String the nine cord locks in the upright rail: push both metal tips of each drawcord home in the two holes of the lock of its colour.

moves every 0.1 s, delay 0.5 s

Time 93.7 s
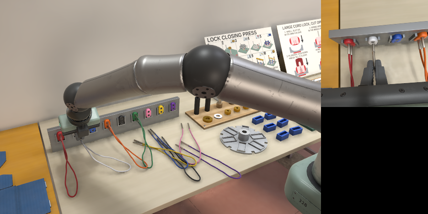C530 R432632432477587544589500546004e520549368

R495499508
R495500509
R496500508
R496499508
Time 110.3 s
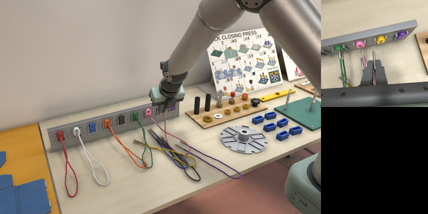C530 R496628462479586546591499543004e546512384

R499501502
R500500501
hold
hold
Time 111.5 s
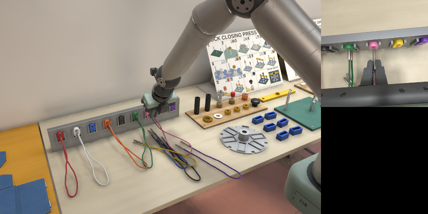C530 R492632465477587544589500546004e544515390

R496499507
R496499507
R495499509
R495499508
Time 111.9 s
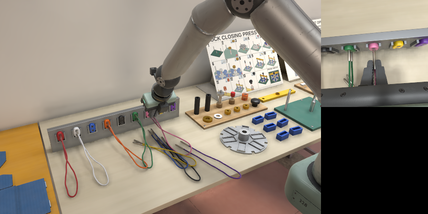C530 R491632468477587544589500546004e543516391

R495499508
R496499507
hold
hold
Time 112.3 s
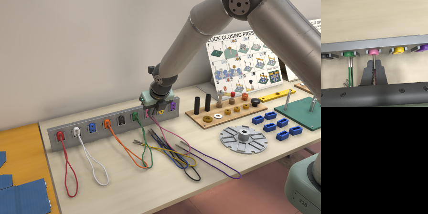C530 R490632469478587543589500546004e543517393

R499499501
R500499499
hold
hold
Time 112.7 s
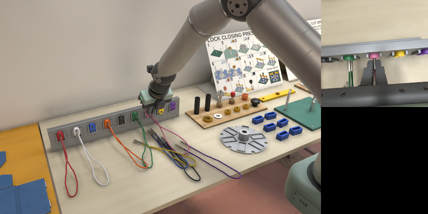C530 R489632471478587543589500546004e543518395

R500499499501500501510
R500499499500500501508
R500500499500500500500
hold
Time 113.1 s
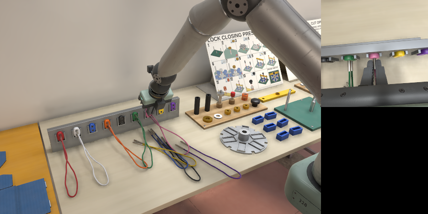C530 R489632471477587544589500546004e543518394

R501497499
R503490498500499500500
R509485492499498499500
R518483484498496499500
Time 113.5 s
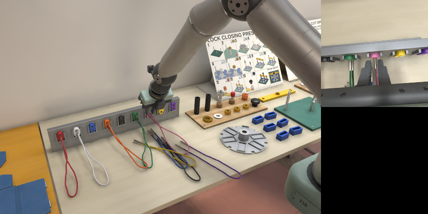C530 R489632471477587544589500546012e543518394

R527486477497494498500
R533491473496493498500
R535497471496492498500
R536501471497492497500
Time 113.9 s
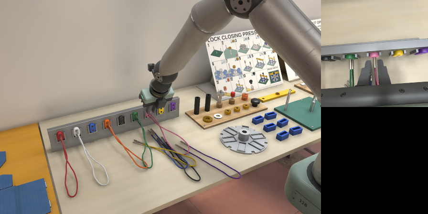C530 R491628469477587544588500547012e546514392

R536505470497492497500
R535508470496492497500
R532510474496493498500
R526510478497495498500
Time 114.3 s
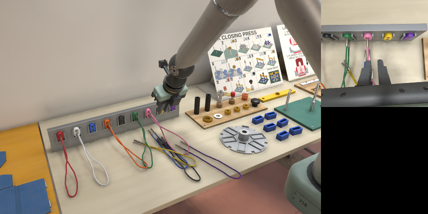C530 R504624458475589537583500556012e559503392

R518508485499497498500
R510506491
R505503496
hold
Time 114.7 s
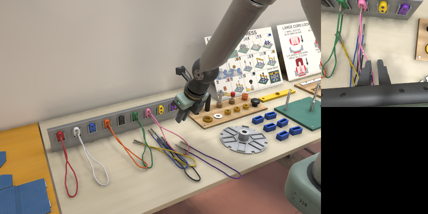C530 R519627445474592530575500566012e570497392

R500500500
hold
hold
R499508506499499500506
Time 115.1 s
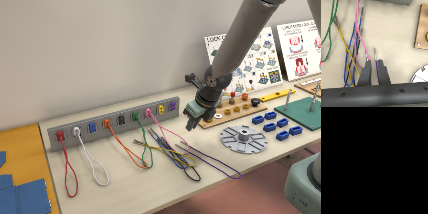C530 R525630440475593528574500568012e571496392

R499518512499498500500
R499529513500497500500
R499535509
R500531505500498500500
R499521501
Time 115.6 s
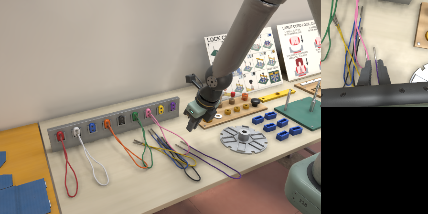C530 R525631441475593527573500568012e571497394

R496510496500500501500
R493504493
R495504494
R498505498
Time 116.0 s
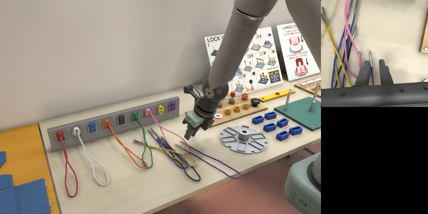C530 R525645445474593526571500571018e564506406

R500505500
R500503500
R500502500
hold
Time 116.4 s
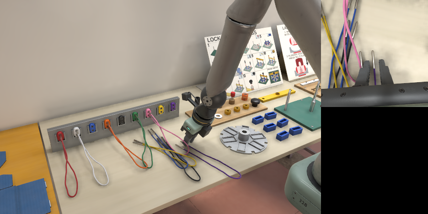C530 R523648443473593526571500571018e560508406

hold
hold
hold
R500501500500500500482
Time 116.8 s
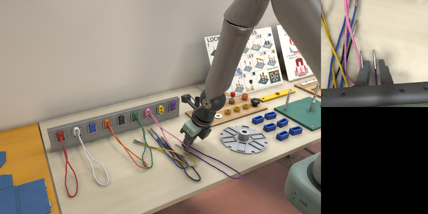C530 R523649443473593526571500571018e559509407

hold
hold
hold
R499499500
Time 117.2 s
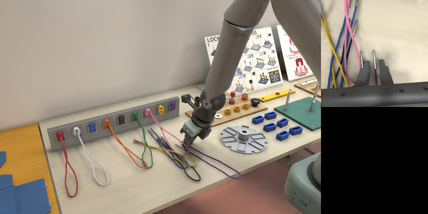C530 R523649443473593526571500571018e559509406

R499493501
R499483503500501500500
R499473510500504500500
R498470520500507500500
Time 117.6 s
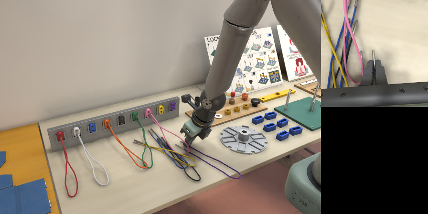C530 R523649443473593527571500571004e559509406

R497477532500510500500
R495488542500513500500
R493497547500514500500
R493501546500512499500
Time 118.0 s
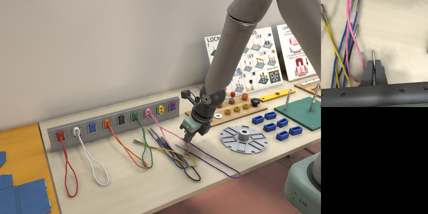C530 R522642445474593527573500569004e563505403

R493502538500509500500
R493501529501506500500
R495500520
R496500512
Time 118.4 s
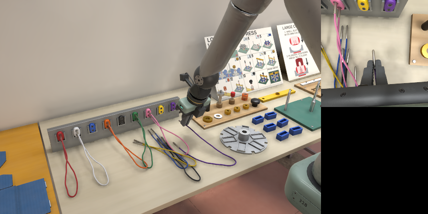C530 R520636462479593531584501555004e563506405

R497500507
hold
R499500501
hold
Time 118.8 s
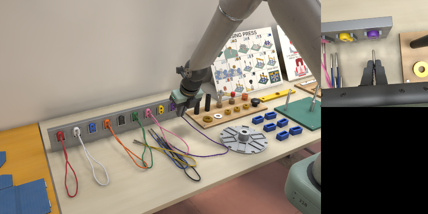C530 R517636476483593533589500546004e559511409

hold
hold
R498500503
R496500507
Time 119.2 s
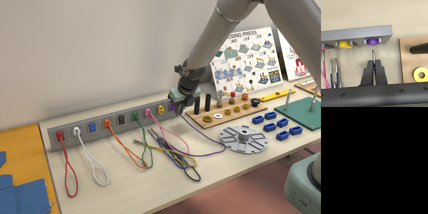C530 R516636478483593533589500546004e559512410

R495500508
R496499508
R495499508
R495499509
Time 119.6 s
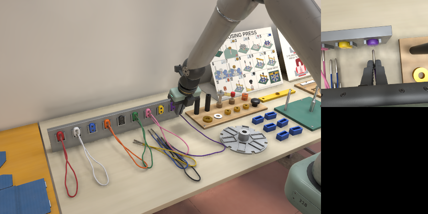C530 R516636479483593533589500546004e559512411

R495499507
R495499508
hold
hold
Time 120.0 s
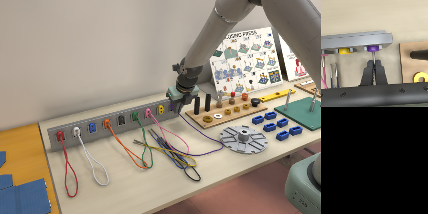C530 R514636482483593533589500546004e558514413

R498499503
hold
hold
R499499501
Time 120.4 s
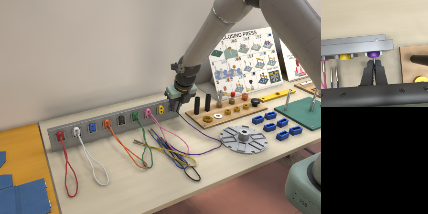C530 R514636483484593533589500546004e557515414

R500499499
hold
hold
R500499499
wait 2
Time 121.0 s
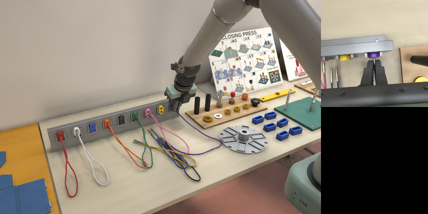C530 R514636483483593533589500546004e558515413

hold
hold
R500499499500500501510
hold
R500499500500500500500
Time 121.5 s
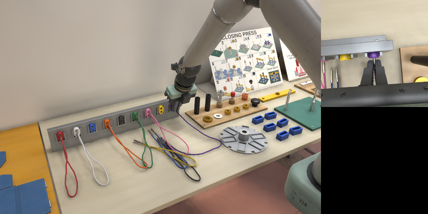C530 R514636483483593533589500546004e558515413

R500501500
R501499499
R502493496
R503488491500498500500
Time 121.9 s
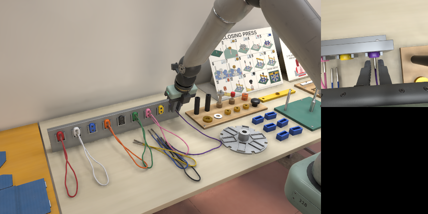C530 R514636483482593533589500546014e558514413

R505488484500490500500
R507489479499481500500
R508493474499476499500
R507496471500474499500
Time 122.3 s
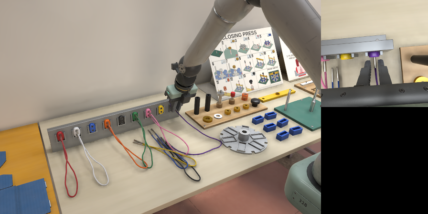C530 R514634482482593533589500546014e558513412

R507498469499474500500
R509500470499474500500
R509501470500474499500
R508503469499474499500
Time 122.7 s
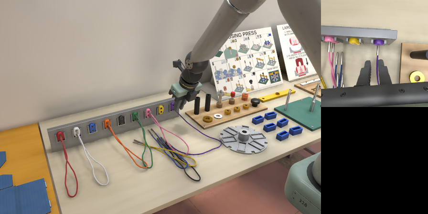C530 R517630472474593526571500570014e569506413

R509503469499474500500
R510504470499474500500e529504516
R509504469499474499500e525505515
R509505469500474499500
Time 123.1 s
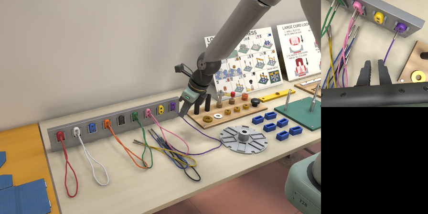C530 R520630460468593516543499590014e583503418

R510507469500475499500
R510511469499478499500
R509522471499487500500
R508532476
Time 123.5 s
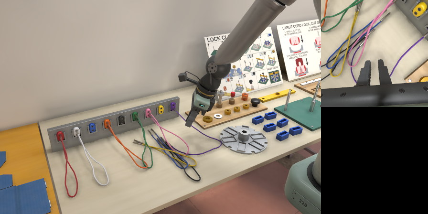C530 R524632446465594502504500600014e594504424

R504531486500499500500
R501524496
R501516500
R500509500
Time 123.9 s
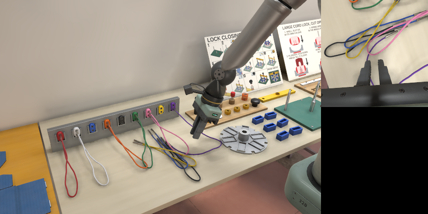C530 R529639431467594491474500596014e597507428

R500504501
R500501500
hold
hold
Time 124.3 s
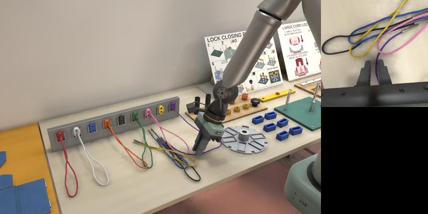C530 R529649429467594491473500596014e589512432

R500501500500500500485
hold
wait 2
R500501501500502500500
R501501502500505500500
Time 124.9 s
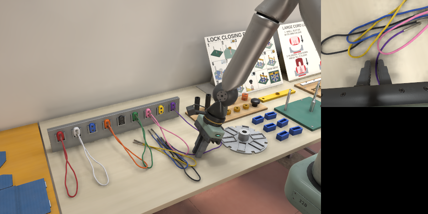C530 R529649429467594491473500596002e589513432

R501501504500509499500
R503501506500515499500
R504501508500520499500
R504501509500524499500
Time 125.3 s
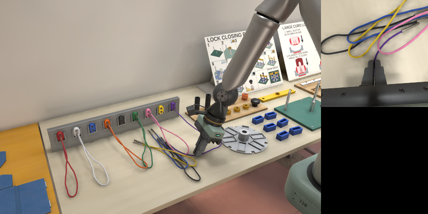C530 R529649429467594491473500596002e589513432

R503500509500525499500
R503500510500525499500
R502500510500525499500
R501500510500525499500
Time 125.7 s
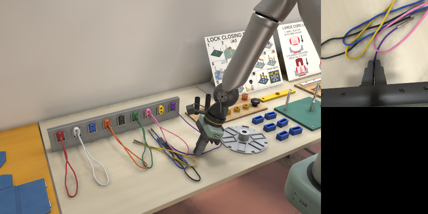C530 R530649431466594496490501600002e584510428

R499500509500525499500
R498500509500525499500
R498500509499524499500
R499500509499524499500
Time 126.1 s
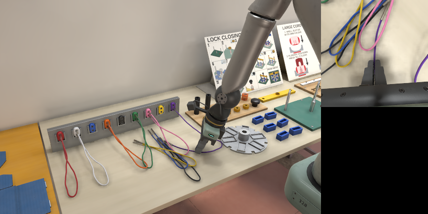C530 R532649435469595510533500595002e577508420

R498500510500524499500
R496500511500521499500
R493500514500517499500
R491501516500509500500
